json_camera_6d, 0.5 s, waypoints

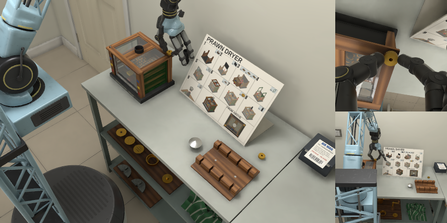R 8 -275 1411, 0 67 74, 79 45 -41, 21, tips 0 -24 175, 30 100 174, 0 21 177, -30 102 174. Camera 1066, 0 -67 -74
{"arm": {"position": [0.008, -0.275, 1.411], "rotation": [0.608, -0.588, 0.533, 0.794, 0.452, -0.407], "gripper": 0.021, "thumb": [0.000, -0.024, 0.175], "index": [0.030, 0.100, 0.174], "middle": [0.000, 0.021, 0.177], "ring": [-0.030, 0.102, 0.174]}}

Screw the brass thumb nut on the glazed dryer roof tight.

{"arm": {"position": [0.009, -0.274, 1.412], "rotation": [-0.067, -0.738, 0.671, 0.998, -0.054, 0.041], "gripper": 0.025, "thumb": [0.000, -0.025, 0.175], "index": [0.030, 0.101, 0.174], "middle": [0.000, 0.023, 0.178], "ring": [-0.030, 0.102, 0.172]}}
